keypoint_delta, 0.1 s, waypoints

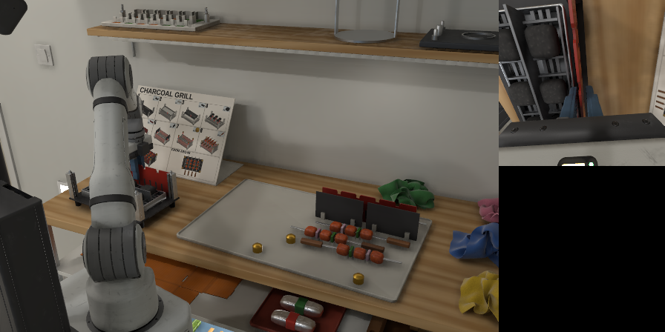R -375 698 1483, 0 100 0, 53 0 85, 14. Base. Camera 1638, -1 42 91, 100 3 0

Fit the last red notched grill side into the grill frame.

R499470500502500500502500500 B499500500
